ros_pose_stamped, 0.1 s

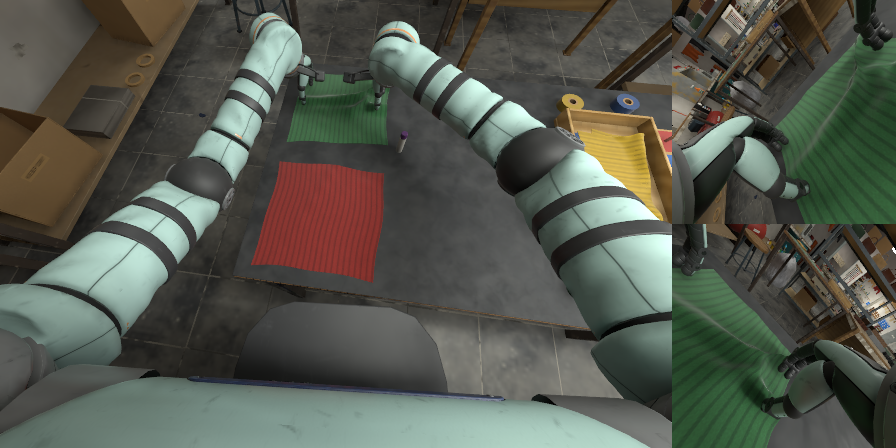R 715 -70 24, 1 -1 -100, 99 -13 1, 39, tips 12 13 105, 18 65 105, 3 65 105. L 732 116 23, 0 0 -100, -99 11 0, 52, tips 12 -7 104, 18 -72 105, 3 -72 105. Base. Camera 190 4 494, 35 3 -94, 5 -100 -1
right_pose: {position: {x: 0.7152, y: -0.0700, z: 0.0239}, orientation: {x: 0.750, y: 0.661, z: 0.001, w: 0.004}}
right_gripper: {position: 0.0390}
right_thumb: {thumb_x: 0.0124, thumb_y: 0.0134, thumb_z: 0.1048}
right_index: {index_x: 0.0178, index_y: 0.0649, index_z: 0.1049}
right_middle: {middle_x: 0.0035, middle_y: 0.0650, middle_z: 0.1049}
left_pose: {position: {x: 0.7319, y: 0.1159, z: 0.0230}, orientation: {x: -0.668, y: 0.745, z: 0.001, w: 0.002}}
left_gripper: {position: 0.0525}
left_thumb: {thumb_x: 0.0124, thumb_y: -0.0068, thumb_z: 0.1042}
left_index: {index_x: 0.0182, index_y: -0.0719, index_z: 0.1050}
left_middle: {middle_x: 0.0032, middle_y: -0.0719, middle_z: 0.1049}
base: {forward: 0.0000, left: 0.0000, turn_left: 0.000}

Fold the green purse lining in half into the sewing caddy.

right_pose: {position: {x: 0.7149, y: -0.0700, z: 0.0153}, orientation: {x: 0.750, y: 0.661, z: 0.001, w: 0.004}}
right_gripper: {position: 0.0393}
right_thumb: {thumb_x: 0.0124, thumb_y: 0.0130, thumb_z: 0.1040}
right_index: {index_x: 0.0178, index_y: 0.0651, index_z: 0.1049}
right_middle: {middle_x: 0.0035, middle_y: 0.0652, middle_z: 0.1049}
left_pose: {position: {x: 0.7321, y: 0.1157, z: 0.0150}, orientation: {x: -0.665, y: 0.746, z: -0.001, w: -0.001}}
left_gripper: {position: 0.0527}
left_thumb: {thumb_x: 0.0125, thumb_y: -0.0071, thumb_z: 0.1042}
left_index: {index_x: 0.0182, index_y: -0.0716, index_z: 0.1050}
left_middle: {middle_x: 0.0032, middle_y: -0.0716, middle_z: 0.1049}
base: {forward: 0.0000, left: 0.0000, turn_left: 0.001}
